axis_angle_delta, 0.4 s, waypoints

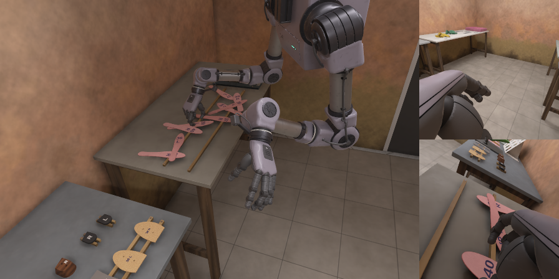R 411 -267 861, -7 4 -100, 72 69 -3, 31, tips 15 14 109, 24 78 111, 5 43 74, -11 40 66, -27 38 59. L 329 400 1053, 58 21 -79, 28 -96 -6, 96, tips 15 12 123, 26 -105 124, 5 -106 125, -16 -106 122, -40 -102 103. Base. Camera 427 949 1628, -4 -81 -58, -99 12 -9

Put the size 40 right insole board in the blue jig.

right position: 1.0 0.7 -0.7; rotation: 0.24 0.96 -0.15 3.2; gripper: 3.2; thumb: 0.0 0.0 0.0; index: 0.0 0.0 0.0; middle: 0.0 0.0 0.0; ring: 0.0 0.0 0.0; little: 0.0 0.0 0.0
left position: -0.1 0.0 0.0; rotation: -0.84 0.30 -0.44 0.1
base: 0.0 0.0 0.0
